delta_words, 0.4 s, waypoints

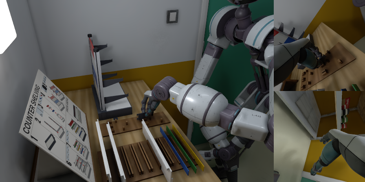R 432 1171 1106, -1 73 68, -100 -3 2, 119, tips 21 -14 152, 30 130 154, 6 130 154. L 36 626 902, -30 95 1, 27 9 -96, 0, tips 21 -51 153, 34 -68 154, 9 -68 154. Base. Camera 1534, -1 48 88, 100 3 0

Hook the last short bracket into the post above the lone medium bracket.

R left 1 up 1 away 1t500500500i500500500m500500500 L left 20 up 80 away 10 tipaway 0t504470487i497514494m499514493 B500500500
